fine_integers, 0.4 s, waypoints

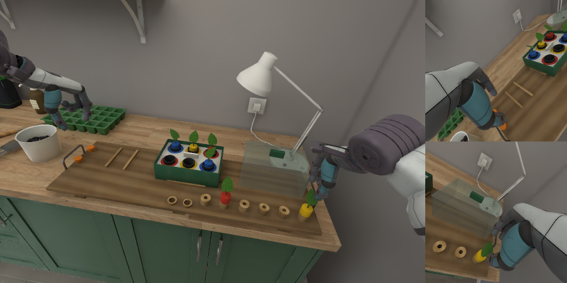R 612 -466 1087, -1 0 -100, 98 -20 -1, 45, tips 21 26 153, 34 90 155, 9 91 154. L 674 278 1152, 0 0 -100, -94 35 0, 28, tips 22 -25 153, 22 -91 155, 9 -54 93. Base. Camera 172 -193 1488, 82 6 -56, 13 -99 8
61229,-46640,108689,-24293,-19794,47,4457,2145,2551,15312,3388,9036,15463,899,9060,15393,67436,27760,115183,-17911,25799,-34,2775,2157,-2457,15296,2224,-9122,15453,880,-5422,9288,0,0,0

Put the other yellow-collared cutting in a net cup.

60639,-48577,108496,-24213,-19881,56,4611,2158,2481,15358,3385,9130,15492,897,9153,15478,67500,27800,115129,-17913,25798,-12,2716,2168,-2434,15297,2223,-9116,15451,880,-5429,9305,21,36,3
